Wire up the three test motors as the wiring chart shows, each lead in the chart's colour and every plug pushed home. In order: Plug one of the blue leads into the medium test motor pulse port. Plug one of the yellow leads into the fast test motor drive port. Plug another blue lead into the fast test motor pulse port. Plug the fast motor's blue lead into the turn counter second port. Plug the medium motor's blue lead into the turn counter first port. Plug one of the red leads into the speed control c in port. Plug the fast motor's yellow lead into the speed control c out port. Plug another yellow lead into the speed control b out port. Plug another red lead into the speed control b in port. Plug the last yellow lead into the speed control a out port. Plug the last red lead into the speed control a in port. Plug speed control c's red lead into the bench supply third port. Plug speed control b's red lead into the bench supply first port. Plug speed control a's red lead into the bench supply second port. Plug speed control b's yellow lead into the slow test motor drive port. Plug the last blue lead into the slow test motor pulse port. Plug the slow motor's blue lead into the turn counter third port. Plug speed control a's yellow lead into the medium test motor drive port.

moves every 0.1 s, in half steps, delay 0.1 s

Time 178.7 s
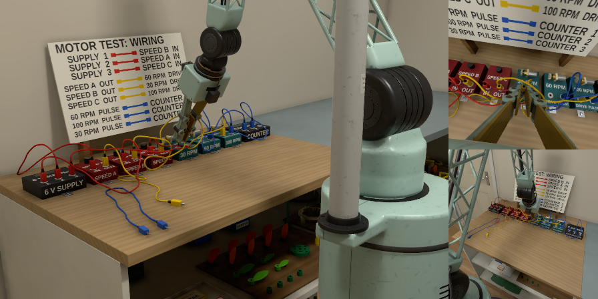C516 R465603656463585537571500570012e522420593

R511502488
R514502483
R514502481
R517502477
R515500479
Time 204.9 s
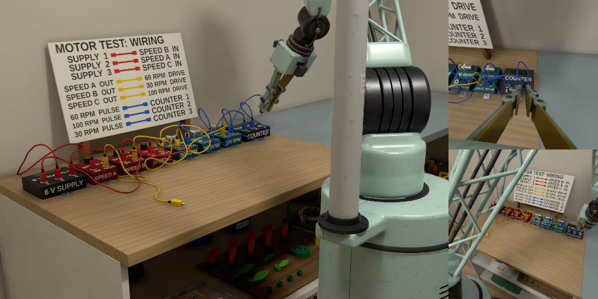C516 R534594714461584538574504567012e572424618

R493528505
R500516502
R503512505
R513508515
R525502528
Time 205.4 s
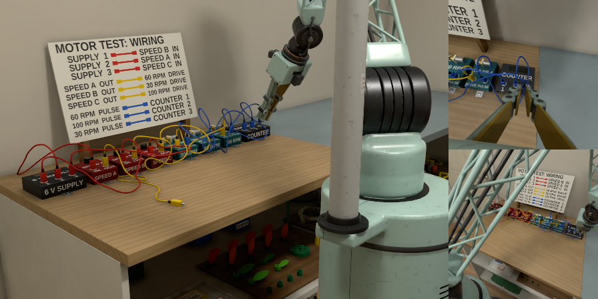C516 R533601716463585538572500570012e570428623

R533500536
R531498537
R509496522
R485494503
R466494489
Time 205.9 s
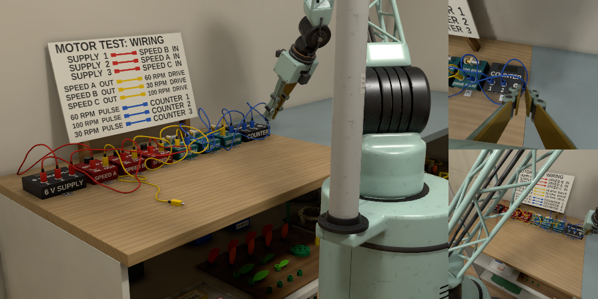C516 R539601723463585537571501570012e574431627

R465494482
R476498487
hold
hold
hold
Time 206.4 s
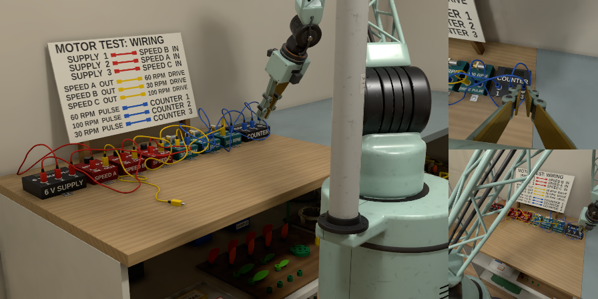C516 R533600720464585538572499570012e569429624

R500502502
R500506502
R500518502
R500528500
R500534500
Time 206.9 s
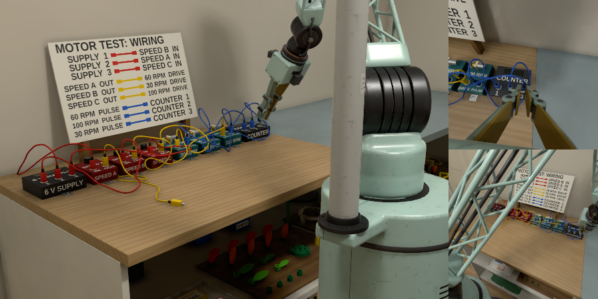C516 R533602721463585538572500570012e570430626

R500532500
R500530500
hold
hold
R500510500
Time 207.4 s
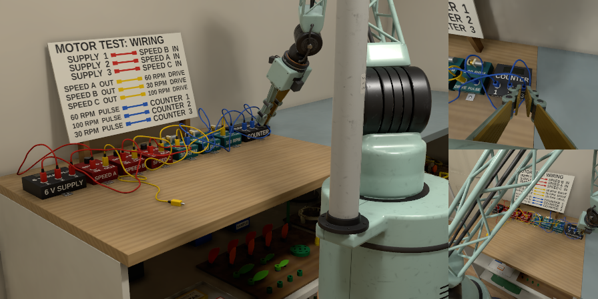C516 R533606721462584539571500570012e570433629

R500502500
R500500500
hold
hold
R502500500500500500510
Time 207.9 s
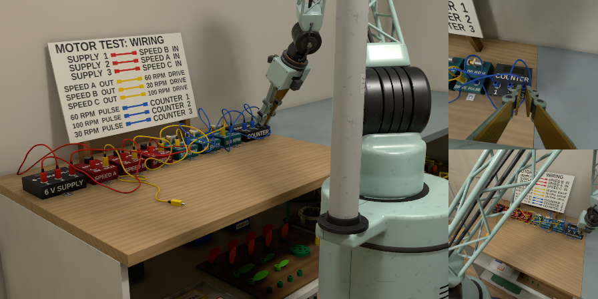C516 R533605721463585538572500570012e569432628

R502500500500500500506
hold
hold
hold
hold
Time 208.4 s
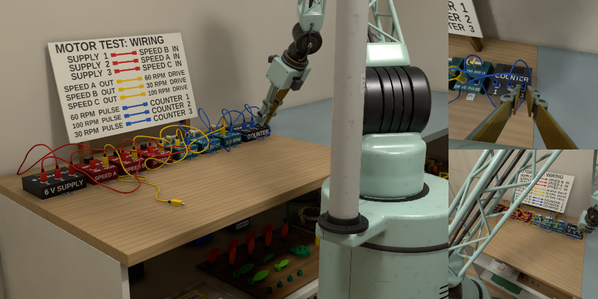C516 R533605721463585538571500570018e570432628

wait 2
R503488495500502502512
R508472490499504506500
R514444481498506510500
R514428472495506513500
R504412464495504515500
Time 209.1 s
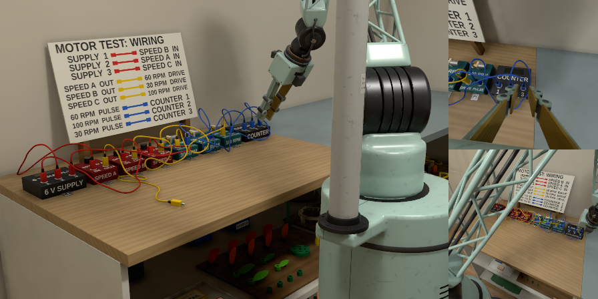C516 R535600719461584538573503568030e572428624

R492410459494502517500
R475426446490500516500
R463446433484496515500
R452474420479494514500
R448496409475492513500
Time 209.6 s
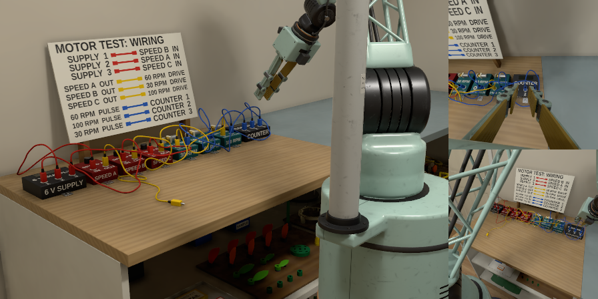C516 R531579706451580534574517565030e576416607

R443508402471492510500
R444510400469490510500
R444510398470490508500
R444512400468488507500
R442508400466486505500
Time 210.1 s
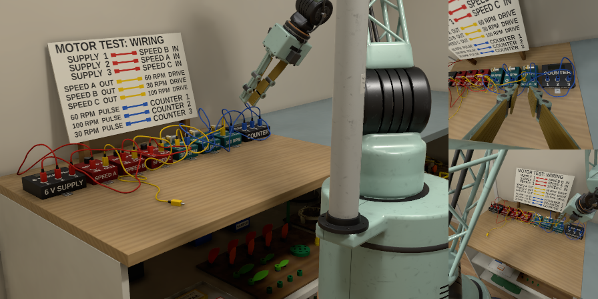C516 R518580681444582513568537563030e572414603

R444510400467486501500
R444510398467486499500
R444510398466484497500
R444510400466482495500
R444510400467480493500
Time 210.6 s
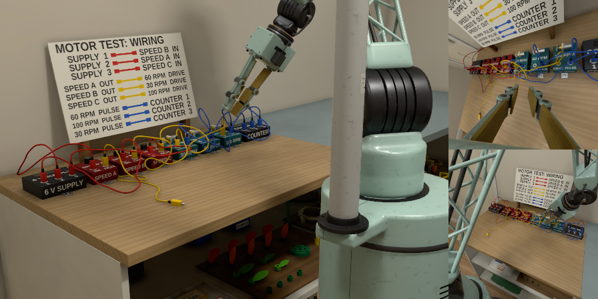C516 R504582654444582485563553557030e563414603

R444510398468480489500
R444510400470478487500
R444510400470478485500
R445510402473476482500
R447514403474474480500
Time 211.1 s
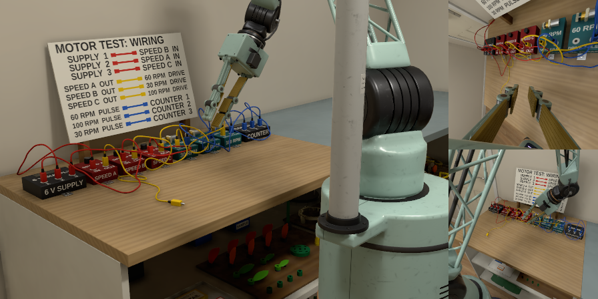C516 R490584628459580456560560553030e548418604

R449518405476474478500
R451524412480474477500
R453526414483474476500
R455526417485474474500
R456524419487474475500
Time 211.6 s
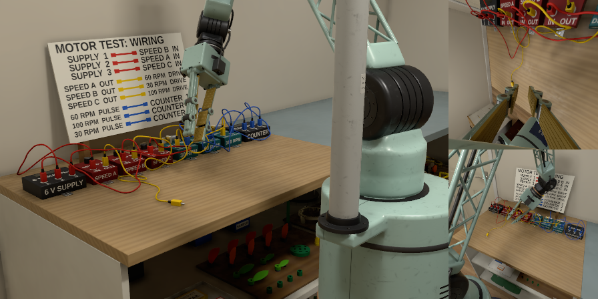C516 R477589604489576436561556556030e523426604

R458524419491474474500
R457524423495474474500
R459524426497474475500
R461522426500474473500
R459522426504474474500
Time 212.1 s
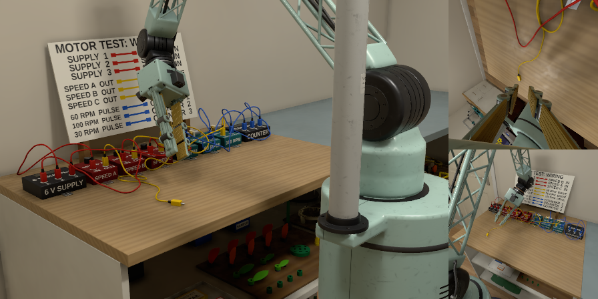C516 R466595583524571434558544568030e495436595

R461522426505474475500
R467524436507476475500
R477528446510478473500
R491530463512482472500
R503532478513486470500
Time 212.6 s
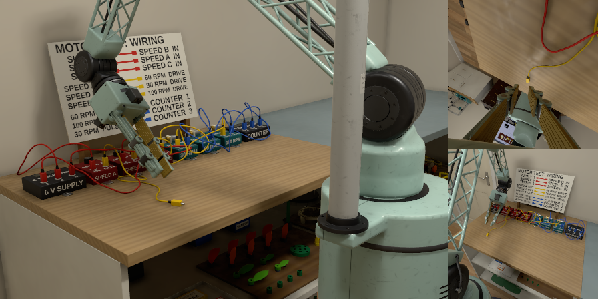C516 R457601566555565448549525584030e470448578

R512532490513488470500
R513530495514490472500
R511522496512492480500
R507514497509494488500
R504506499503496495500
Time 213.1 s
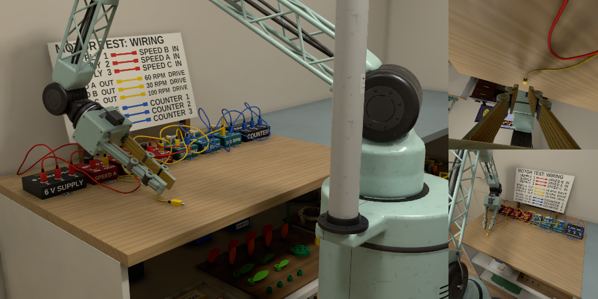C516 R459609562575554463543503590030e454462570

hold
R502500500500500500500
hold
hold
R503506497
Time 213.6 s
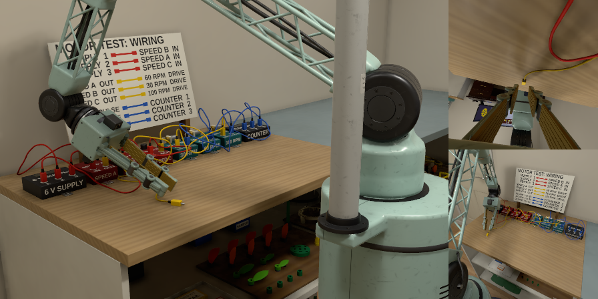C516 R460610562577553465541500591030e453464569

R507514495
R514522493
R516526493
R514524493500502500500
R511518496
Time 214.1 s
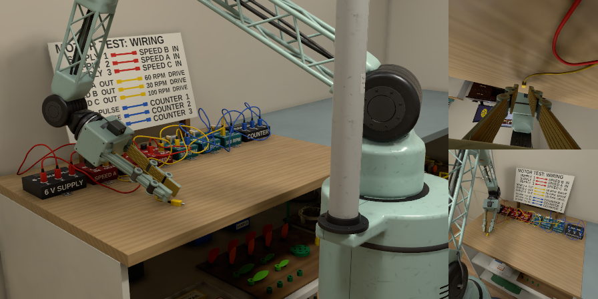C516 R462614561577553465541500591030e451466570

R507510497
hold
hold
R500500500500500502490
R500500500500500500490
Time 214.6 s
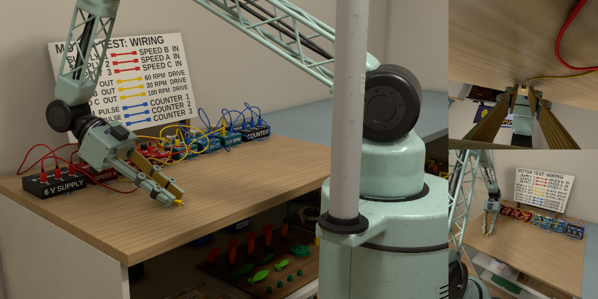C516 R464616560577553464542500591030e451467570

R500500500500500500490
R498500500500500500478
hold
hold
hold
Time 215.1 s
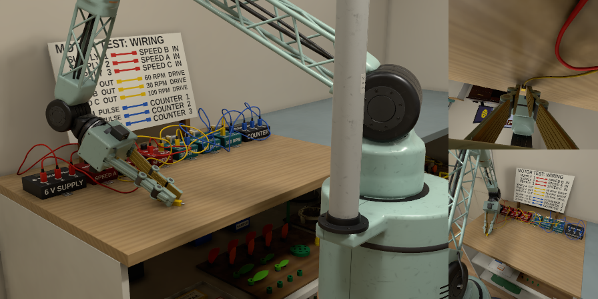C516 R464616560577553464542500591015e451467570

hold
hold
hold
R501490504503498505500
R502476509508498510500
R503456515512498519500
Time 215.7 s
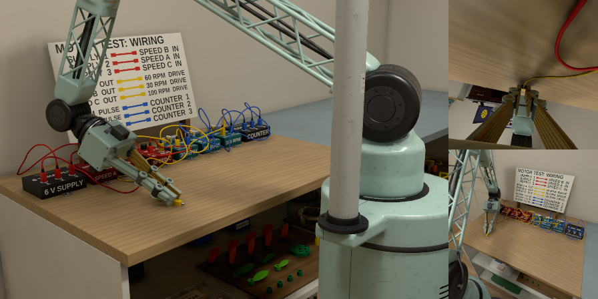C516 R464615560577554465542500591012e452466570

R503444523516496528500
R504436529520496531500
R505438534522496531500
R508448549522498531500
R511456564522502531500
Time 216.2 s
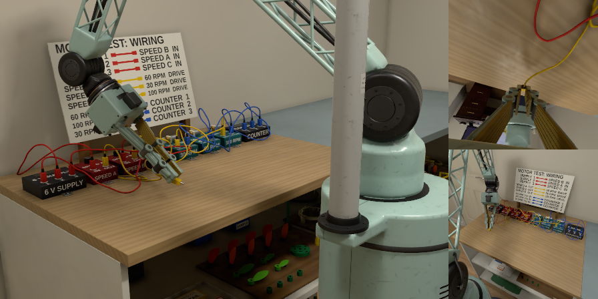C516 R465602567562575476540496591012e472439564

R512464578522504531500
R513468583522506531500
R514470587524506532500
R516470589526506532500
R515468591526506530500
